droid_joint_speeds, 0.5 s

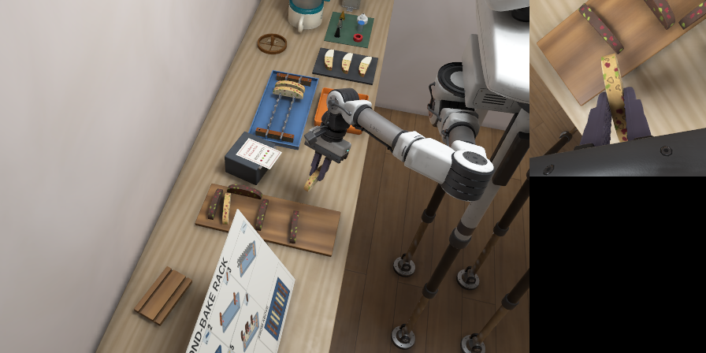R joints -93 108 82 138 92 88 -109, 573 186 988, 16 32 -93, 89 -46 -1, 16. Torso joints 640. Base. Camera 573 1128 2107, 10 -63 -77, -98 -18 2

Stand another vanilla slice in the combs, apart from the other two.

[0.67, 0.04, -0.03, -0.09, -0.03, -0.10, 0.30, 0.88, 0.000, 0.000, 0.000, 0.000]
